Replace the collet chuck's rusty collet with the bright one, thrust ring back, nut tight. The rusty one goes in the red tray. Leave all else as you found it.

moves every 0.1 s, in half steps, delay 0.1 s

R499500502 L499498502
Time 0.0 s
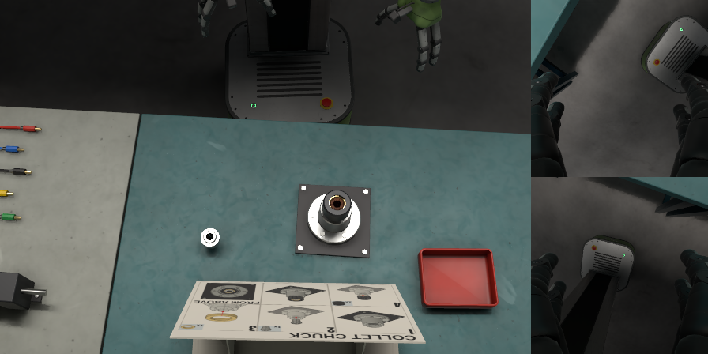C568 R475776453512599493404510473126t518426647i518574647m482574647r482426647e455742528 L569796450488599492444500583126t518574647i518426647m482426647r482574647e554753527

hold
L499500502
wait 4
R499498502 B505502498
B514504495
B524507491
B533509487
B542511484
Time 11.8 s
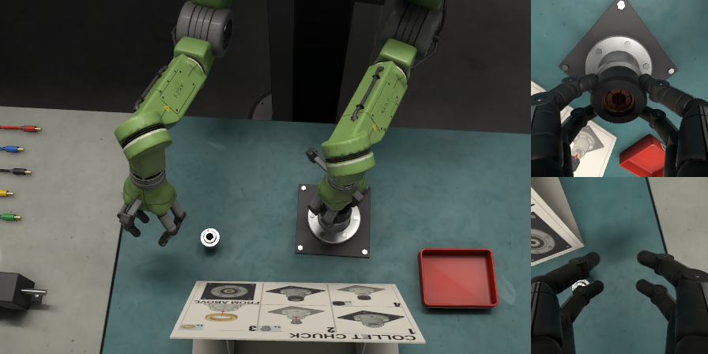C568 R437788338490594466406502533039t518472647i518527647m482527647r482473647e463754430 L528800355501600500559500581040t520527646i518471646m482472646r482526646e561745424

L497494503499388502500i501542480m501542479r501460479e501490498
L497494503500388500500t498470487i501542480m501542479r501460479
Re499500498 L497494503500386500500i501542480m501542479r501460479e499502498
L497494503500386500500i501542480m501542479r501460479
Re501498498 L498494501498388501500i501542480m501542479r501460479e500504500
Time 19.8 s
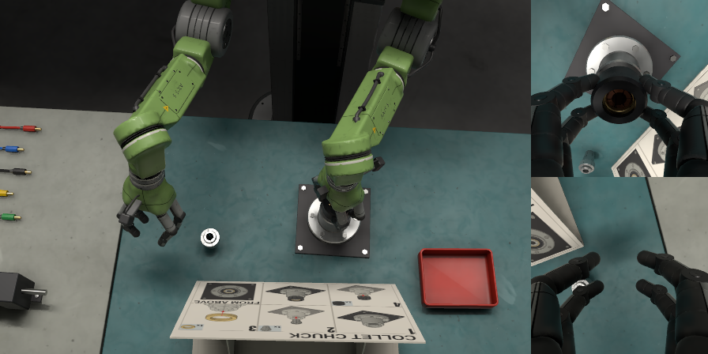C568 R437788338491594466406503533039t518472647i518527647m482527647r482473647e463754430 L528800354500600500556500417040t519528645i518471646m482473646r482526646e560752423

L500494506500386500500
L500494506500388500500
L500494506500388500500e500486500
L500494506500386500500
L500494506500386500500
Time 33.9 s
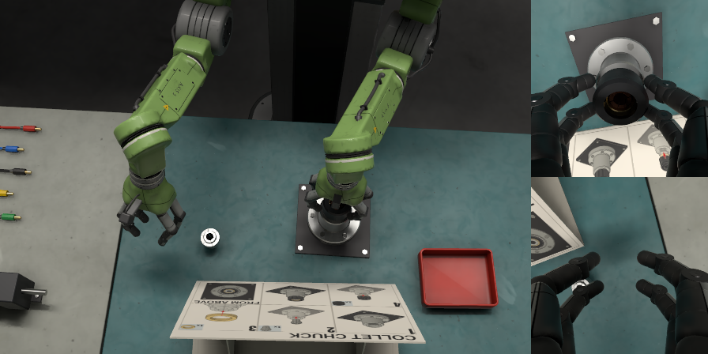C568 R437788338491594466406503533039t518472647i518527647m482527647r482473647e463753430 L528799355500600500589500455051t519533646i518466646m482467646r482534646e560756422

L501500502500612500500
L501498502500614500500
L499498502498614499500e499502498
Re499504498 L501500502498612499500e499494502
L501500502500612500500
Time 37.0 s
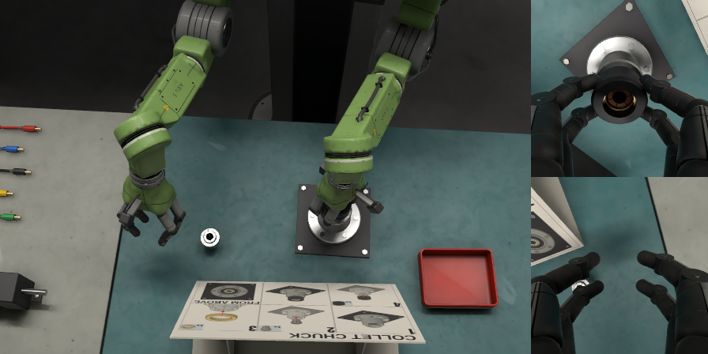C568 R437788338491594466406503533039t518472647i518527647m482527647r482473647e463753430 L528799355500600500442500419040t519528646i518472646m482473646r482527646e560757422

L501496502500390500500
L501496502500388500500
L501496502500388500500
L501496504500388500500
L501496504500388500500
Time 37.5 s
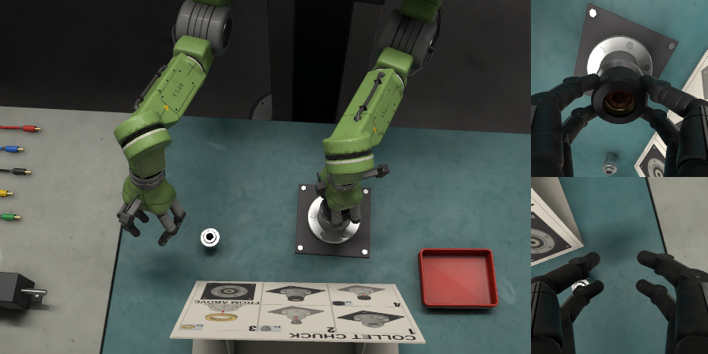C568 R437788338491594466406503533039t518472647i518527647m482527647r482473647e463753430 L528799354500600500536500407040t519528646i518472646m482473646r482527646e560753423

L501494504500390500500
L501494504502390501500
L501494504502390501500
L501494504500388500500e500486500
L501494504500388500500
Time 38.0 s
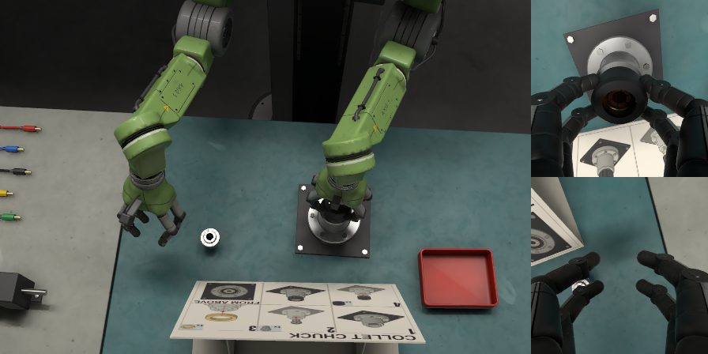C568 R437788338490594466406502533039t518472647i518527647m482527647r482473647e463753430 L528799354500600500598500479039t519528646i518472646m482473646r482527646e560748424

L499494504500388500500
L499494504500390500500e499486498
L499494504500390500500e499494498
L499494504500390500500e499500498
L499494504500388500500
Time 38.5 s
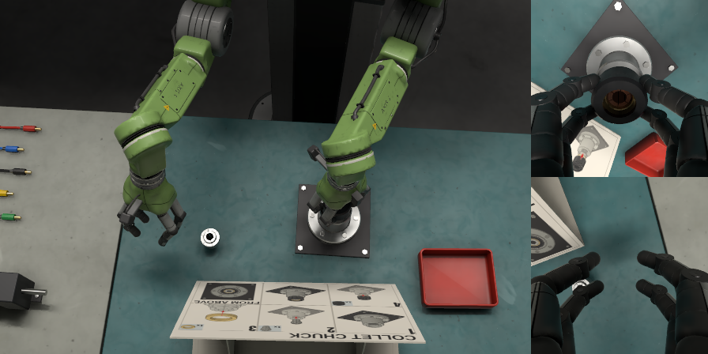C568 R437788338490594466406502533039t518472647i518527647m482527647r482473647e463753430 L528799354500600500571500570039t519528646i518472646m482473646r482527646e561745424

Re499498498 L499494504499388502500e499502498
L499494504499390502500
L499494504500388500500
L497494503500388500500
L497494503500390500500
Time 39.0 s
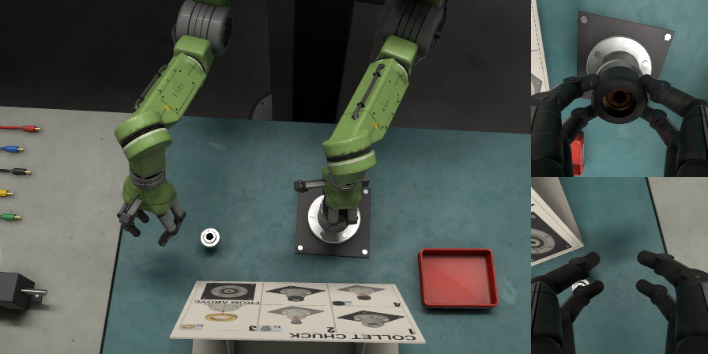C568 R437788338490594466406502533039t518472647i518527647m482527647r482473647e463753430 L528799355500600500480500598040t519528646i518472646m482473646r482527646e561744424

L499494502500390500500
L499494502500388500500
L499494502500388500500
L499494502500388500500
L499494502500396500500i501541481m501540480r501459480
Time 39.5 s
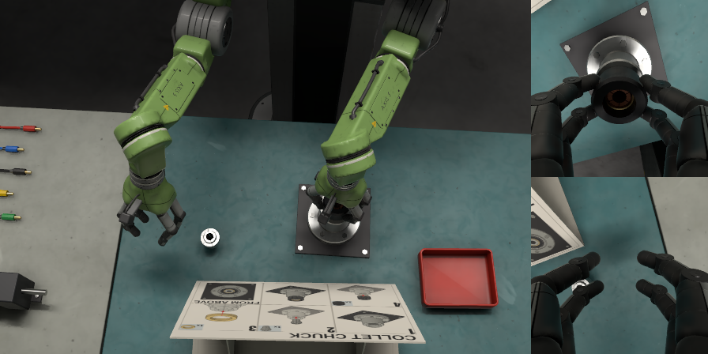C568 R437788338490594466406503533039t518472647i518527647m482527647r482473647e463753430 L528798355500600501407500538040t519528646i518472646m482473646r482527646e561739424

L499496502498432499500
hold
L501498502500496500500i501541481m501540480r501459480
Li501541481m501540480r501459480
Li501541481m501540480r501459480
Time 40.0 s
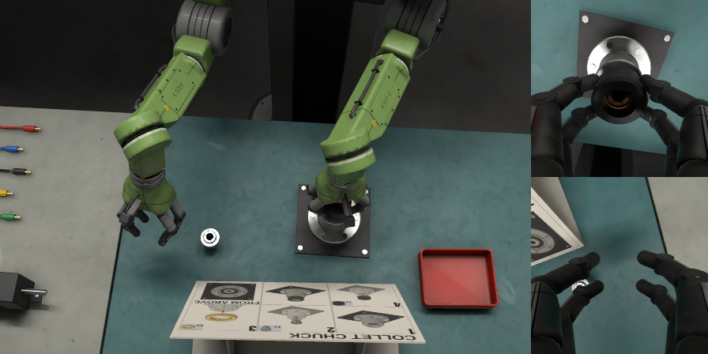C568 R437788338490594466406503533039t518472647i518527647m482527647r482473647e463753430 L528798355500600500401500488040t519528646i518472646m482473646r482527646e561739424

Re499488502 L501494502i501541481m501540480r501459480e500490500
L501478502500508500500i501541481m501540480r501459480e501490498
Re500494500 L499462502498514501500i501541481m501540480r501459480e500498500
L497456503493518504500i501541481m501540480r501459480
L493456504486518506500i502541481m502540480r502459480
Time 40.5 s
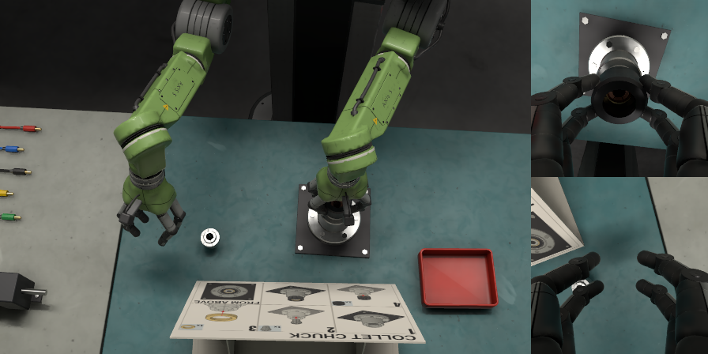C568 R437788338491594466406502533039t518472647i518527647m482527647r482473647e463752431 L528794355500600500400500493040t519528646i518472646m482473646r482527646e561738425

L481464507479522508500i502541481m502540480r502459480
L468474509476524510500i502541481m502540480r502459480
L454482513476528510500i502541481m502540480r502459480
L443490514478530510500i502541481m502540480r502459480
L433500513483532507500i502541481m502540480r502459480
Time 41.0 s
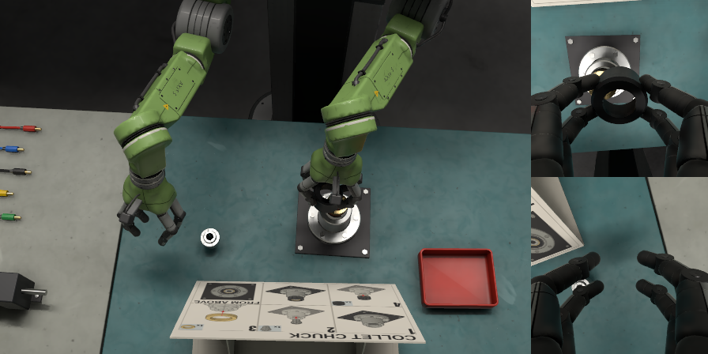C568 R437788338490594466406503533039t518472647i518527647m482527647r482473647e463752431 L519786356490598481402493517040t519528646i518472646m482473646r482527646e565742433

L428508512488534505500i502541481m502540480r502459480
L423518512491536502500i502541481m502540480r502459480
L421528514496536499500i502541481m502540480r502459480
L419538513501536496500i502541481m502540480r502459480
L423546512505536491500i502541481m502540480r502459480
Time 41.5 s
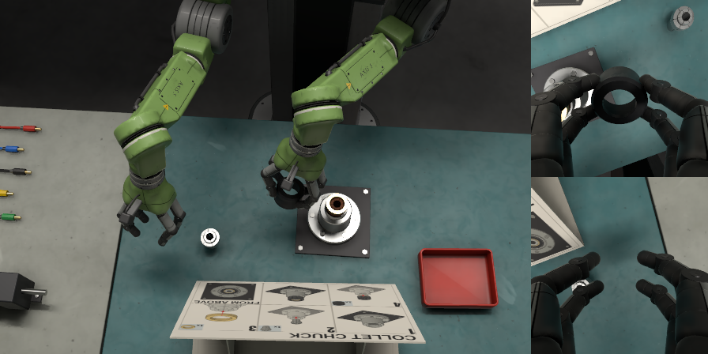C568 R437788338490594466406502533039t518472647i518527647m482527647r482473647e463752431 L500791359482596478412494547039t519528646i518472646m482473646r482527646e560745429

L430558510508534486500i502541481m502540480r502459480
L439566509513530483500i502541481m502540481r502459480
L452576507516526482500i502541481m502540481r502459480
L465580506516524480500i502541481m502540480r502459480
L480572504516518482500i502541481m502540480r502459480
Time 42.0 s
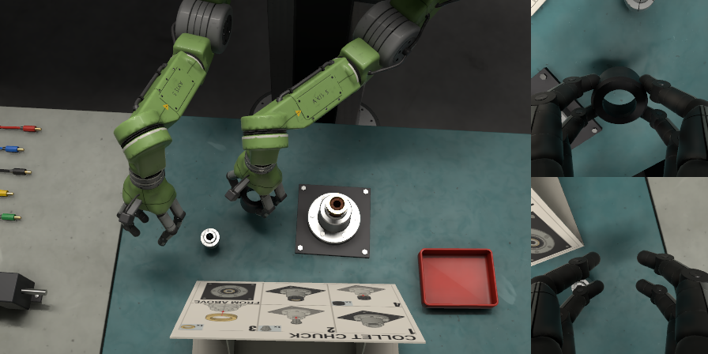C568 R437788338490594466406502533039t518472647i518527647m482527647r482473647e463752431 L485806361490599491426499567039t519528646i518472646m482473646r482527646e548746419

L491554502512510487500i502541481m502540480r502459480
L499528502i502541481m502540481r502459480
Li502541481m502540481r502459480
L505498504500500500500i502541481m502540481r502459480
Li502541481m502540480r502459480
